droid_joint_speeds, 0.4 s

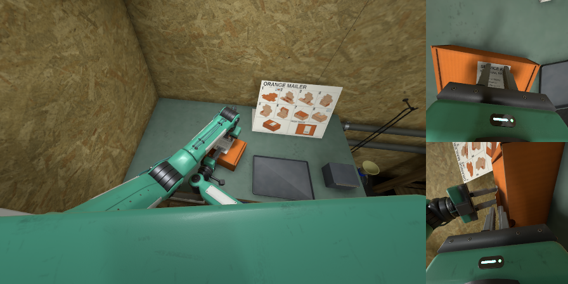R joints 6 -3 -49 70 98 78 13, 540 -57 101, 84 -52 -14, -12 7 -99, 8. L joints 36 -13 -43 52 14 -78 10, 625 -116 95, 15 -9 -98, -52 -85 0, 29. Torso joints 924. Base. Head -3 58. Camera 123 -4 851, 53 -3 -85, -5 -100 0

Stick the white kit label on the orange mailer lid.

[-0.10, -0.06, -0.11, -0.06, -0.05, 0.12, 0.10, 0.92, 0.00, 0.00, 0.00, -0.01, 0.00, 0.01, 0.00, 0.74, 0.002, 0.000, 0.000, 0.000, 0.00, 0.00]
